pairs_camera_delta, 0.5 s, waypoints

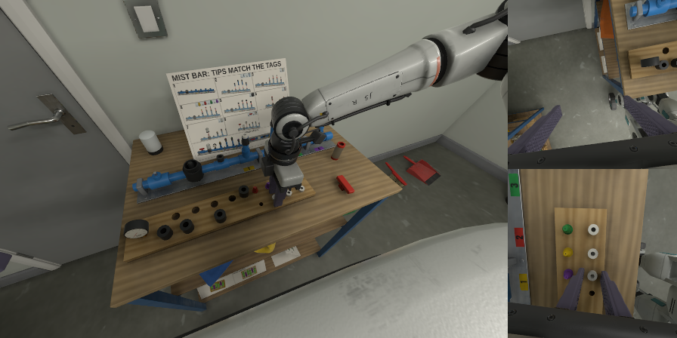R 64 80 500, 0 66 75, 24 73 -64, 34. L -444 153 233, 0 66 75, 95 -24 21, 128. Base. Head -18 49. Camera 466, 0 -66 -75

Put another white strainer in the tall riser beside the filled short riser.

R: position x=+0 y=+0 z=+0 grip=-34 | L: position x=+0 y=+0 z=+0
